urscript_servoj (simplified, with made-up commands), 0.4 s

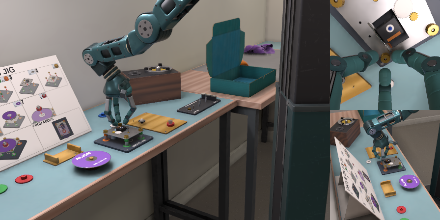R joints 28 40 35 -14 -113 -22, 442 -223 55, 0 1 -100, 99 -13 0, 22, tips 0 -19 153, 17 10 153, -17 10 153. Torso joints 831. Base. Camera 176 1090 543, 8 -94 -32, -100 -7 -3
servoj([0.4955, 0.7002, 0.6110, -0.2466, -1.9683, -0.3831])
rq_move(217)
set_thumb([0.000, -0.019, 0.153])
set_index([0.017, 0.010, 0.153])
set_middle([-0.017, 0.010, 0.153])
set_torso([0.831])
set_base([0.000, 0.000, 0.0000])

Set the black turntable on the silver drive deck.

servoj([0.4145, 0.5389, 0.9294, -0.5847, -1.8627, -1.0349])
rq_move(216)
set_index([0.018, 0.010, 0.153])
set_base([0.000, 0.000, 0.0007])
